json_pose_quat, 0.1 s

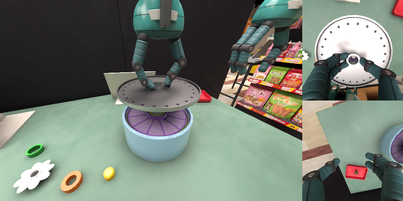R 417 -331 195, 0 0 -100, 0 100 0, 62, tips 0 -40 146, 12 39 147, -12 39 147. L 415 -73 172, 0 0 -100, 1 -100 0, 25, tips 0 25 145, 12 -18 146, -12 -16 146. Base. Head -11 30. Camera 196 -17 252, 85 -16 -50, -19 -98 0
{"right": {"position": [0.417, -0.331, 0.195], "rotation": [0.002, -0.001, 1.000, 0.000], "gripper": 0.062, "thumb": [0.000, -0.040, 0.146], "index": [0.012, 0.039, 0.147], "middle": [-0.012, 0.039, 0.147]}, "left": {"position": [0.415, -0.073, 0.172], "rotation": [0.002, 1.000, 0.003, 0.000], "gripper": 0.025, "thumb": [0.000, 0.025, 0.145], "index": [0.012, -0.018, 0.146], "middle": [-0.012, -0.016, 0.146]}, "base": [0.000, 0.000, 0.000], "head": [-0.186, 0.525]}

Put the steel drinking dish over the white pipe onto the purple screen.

{"right": {"gripper": 0.063, "middle": [-0.012, 0.040, 0.147]}, "left": {"position": [0.415, -0.073, 0.151], "gripper": 0.010, "thumb": [0.000, 0.006, 0.138], "index": [0.012, -0.002, 0.140], "middle": [-0.012, -0.002, 0.140]}, "head": [-0.184, 0.524]}
